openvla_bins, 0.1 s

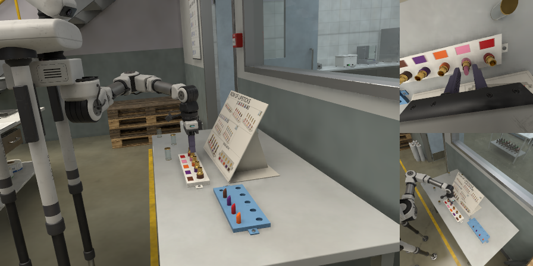R -31 62 1278, 7 96 26, -16 -25 96, 28. Base. Camera 459, -7 -96 -26

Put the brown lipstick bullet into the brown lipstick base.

129 122 123 128 128 128 65 128 128 128
